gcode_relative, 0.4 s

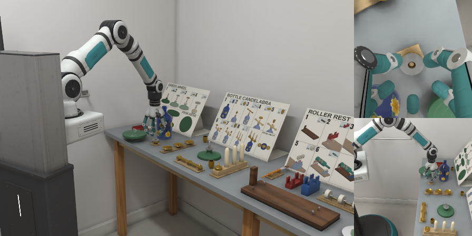R 657 -18 74, 1 0 -100, 16 99 0, 54, tips 0 -35 146, 33 -11 147, 21 28 147, -21 28 146, -33 -11 146. Camera -773 -975 601, 84 48 -25, 50 -87 1

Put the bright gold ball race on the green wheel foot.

G91 G1 X0.9 Y-1.6 Z-1.5 A0.1 B0.2 C0.0 S53.4
